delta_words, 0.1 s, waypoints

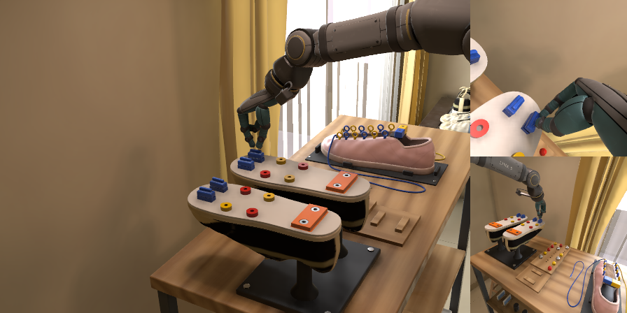R 15 415 960, 0 100 0, -85 0 52, 0, tips 13 32 105, 14 46 106, 5 36 62. Base. Camera 612, -2 42 91, 100 6 0

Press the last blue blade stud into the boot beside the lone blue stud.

R right 2 down 16 near 2 tipaway 1 open 1t500500500i500500500m500500500 B500500500
